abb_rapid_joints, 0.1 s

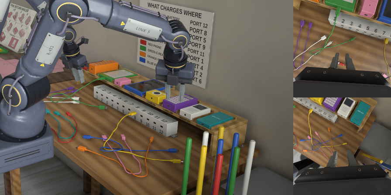R joints 67 16 43 88 -12 62 -60, 444 -446 263, 28 20 -94, 57 -82 0, 31. L joints -47 35 -42 116 -9 23 29, 461 149 147, 30 6 -95, 18 -98 0, 21. Torso joints 539. Base. Camera -403 -1260 696, 62 70 -35, 76 -65 5
T_ROB_R: MoveAbsJ [67.3,16.0,43.3,88.4,-12.0,61.6,-60.3], vmax, fine, tool0;
T_ROB_R: g_MoveTo 31.0;
T_ROB_L: MoveAbsJ [-47.4,35.1,-41.8,116.1,-9.2,23.4,28.9], vmax, fine, tool0;
T_ROB_L: g_MoveTo 20.5;
Set_torso [538.8];
Set_base [0.0,0.0,0.0];

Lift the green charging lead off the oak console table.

T_ROB_L: MoveAbsJ [-31.3,31.0,-27.6,112.7,-11.9,24.9,6.7], vmax, fine, tool0;
Set_base [-0.1,0.0,0.0];
